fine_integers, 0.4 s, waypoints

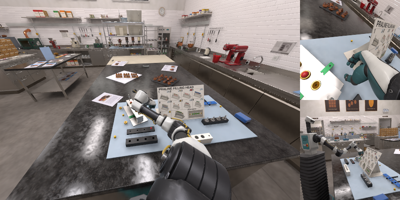R 399 -636 125, 19 -5 -98, -25 -97 0, 28, tips 15 25 124, 24 68 125, 6 68 126, -10 41 65, -21 39 59. Base. Head -58 34. Camera 37 -83 666, 43 -70 -57, -85 -53 0
39921,-63610,12465,30746,-3980,2998,2847,1467,2482,12438,2386,6812,12549,590,6846,12576,-1005,4136,6478,-2108,3918,5912,0,0,0,-10164,5986

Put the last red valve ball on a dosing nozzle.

30717,-53787,7102,31412,-1379,78,2868,1471,2486,12439,2386,6766,12554,587,6847,12572,-1005,4027,6544,-2066,3883,5850,12,3,1,-10156,5985
